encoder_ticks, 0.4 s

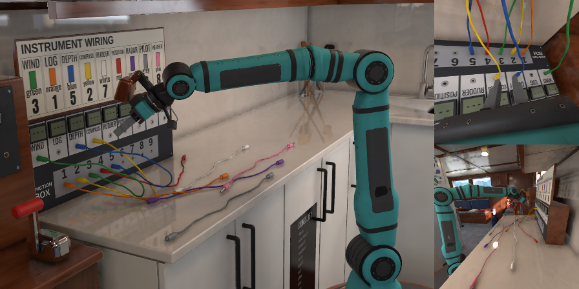R joints -36 -2 96 -21 36 25, 732 397 191, 73 28 -63, -36 93 0, 23. Camera -210 1647 541, 44 -86 -25, -89 -45 -2
1642,2023,3138,1810,2459,2338,23

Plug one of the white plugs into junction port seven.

1742,1975,3194,2247,2449,1778,23
